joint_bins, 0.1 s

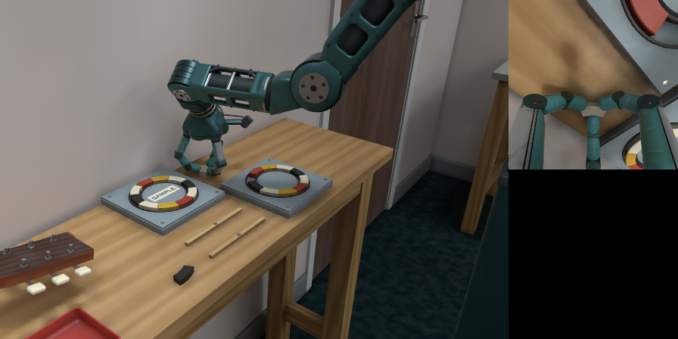R joints -11 24 66 -40 -91 -89, 519 10 4, 0 0 -100, -17 99 0, 21, tips 0 -19 136, 15 9 137, -17 10 137. Torso joints 771. Base. Camera -85 801 508, 46 -77 -45, -85 -53 3

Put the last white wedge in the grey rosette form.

128 128 134 128 123 124 10 128 128 128 128 128 128 128 128 128 128 128 128 128
